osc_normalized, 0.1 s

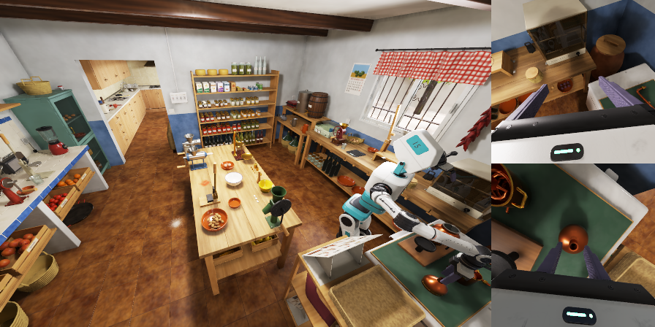R 517 -362 131, -1 0 -100, 11 -99 0, 54. L 267 293 429, 35 61 -71, 86 -50 0, 128. Base. Camera 174 -1532 1172, -67 50 -55, 59 81 1

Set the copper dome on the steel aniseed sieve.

[0.000, -0.001, -0.039, 0.000, 0.000, 0.000, 0.15, 0.000, 0.000, 0.000, 0.000, 0.000, 0.000, -1.00, 0.000, 0.000, 0.000]
